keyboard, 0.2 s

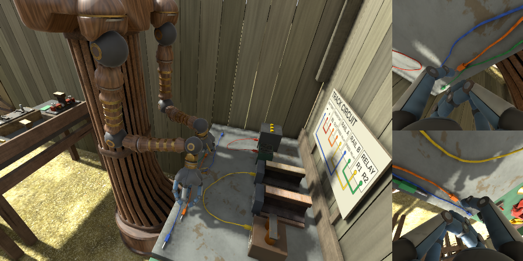R -21 794 569, -11 90 -42, -23 -43 -87, 0, tips 0 35 114, 22 0 179, 0 -7 140, -22 0 179. L 95 794 969, 18 90 39, -37 43 -82, 0, tips 0 -35 114, 22 0 179, 0 8 139, -22 0 178. Base. Camera 860, 2 55 83, 100 -4 0

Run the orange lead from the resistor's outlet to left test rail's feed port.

R> a1 f5 i1 e2 thumb 0 0 1 L> a1 f5 w1 q2 thumb 0 -1 1
